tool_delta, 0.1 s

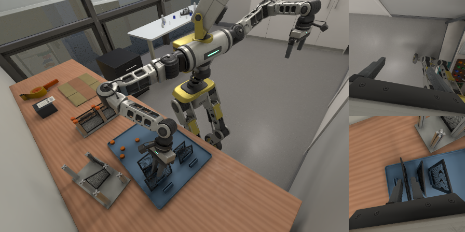R -158 630 325, -34 88 -32, -69 0 73, 22. L 600 481 900, 0 100 0, -81 0 -59, 110. Base. Camera 1551, -9 70 71, 99 13 0

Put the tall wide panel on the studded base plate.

R499500501 L500500500
